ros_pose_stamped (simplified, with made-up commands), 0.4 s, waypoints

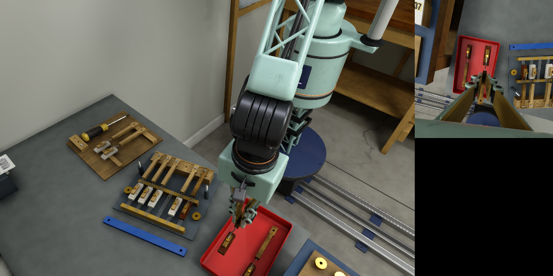R 872 250 122, 0 -1 -100, 15 -99 1, 10. Base. Camera 1207 422 785, -53 -46 -72, -66 75 1
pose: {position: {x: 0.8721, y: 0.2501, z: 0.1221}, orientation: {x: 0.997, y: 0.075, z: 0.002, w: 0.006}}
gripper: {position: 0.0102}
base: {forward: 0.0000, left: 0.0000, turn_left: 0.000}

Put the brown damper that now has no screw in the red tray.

pose: {position: {x: 0.8709, y: 0.2870, z: 0.0773}, orientation: {x: 0.999, y: 0.054, z: 0.002, w: -0.001}}
gripper: {position: 0.0000}
